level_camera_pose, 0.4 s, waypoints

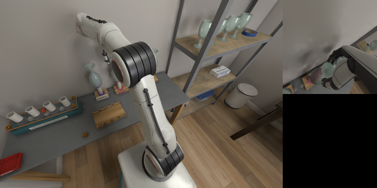R -202 441 704, 1 100 -1, 57 0 82, 71, tips 22 19 177, 34 111 178, 9 112 178, -15 61 79, -31 60 72. Base. Camera 763, 0 76 65, 100 0 0
R450610426501600499557500582071t500500500i500500500m500500500r500500500l500500500 B500500500

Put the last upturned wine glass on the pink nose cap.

R449609426501600500557500582083t500494500i500507500m500506500r500499502l500500503
